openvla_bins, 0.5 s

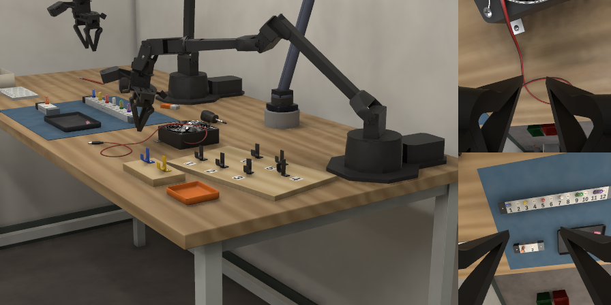R -427 -325 2328, 4 96 29, 47 24 -85, 66. L -232 -70 1945, -19 94 27, 24 31 -92, 29. Camera 513, -1 -96 -27

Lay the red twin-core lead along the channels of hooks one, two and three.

128 128 128 128 128 128 255 119 137 143 128 130 130 99
